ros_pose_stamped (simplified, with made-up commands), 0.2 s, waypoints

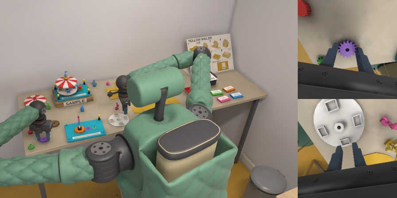R 583 -155 61, -1 -6 -100, 97 -26 0, 24. L 635 337 19, 0 0 -100, -55 -84 0, 42. Camera -625 568 1155, 65 -49 -58, -56 -83 6
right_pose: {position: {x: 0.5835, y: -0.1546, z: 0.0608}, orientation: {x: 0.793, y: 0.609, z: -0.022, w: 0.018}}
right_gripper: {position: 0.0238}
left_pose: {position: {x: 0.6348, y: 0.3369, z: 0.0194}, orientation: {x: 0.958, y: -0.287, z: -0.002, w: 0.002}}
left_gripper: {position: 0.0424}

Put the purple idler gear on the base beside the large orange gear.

right_pose: {position: {x: 0.5340, y: -0.3261, z: 0.0623}, orientation: {x: 0.785, y: 0.618, z: -0.036, w: 0.030}}
right_gripper: {position: 0.0278}
left_pose: {position: {x: 0.5766, y: 0.2649, z: 0.1022}, orientation: {x: 0.900, y: -0.436, z: -0.002, w: 0.000}}
left_gripper: {position: 0.0325}
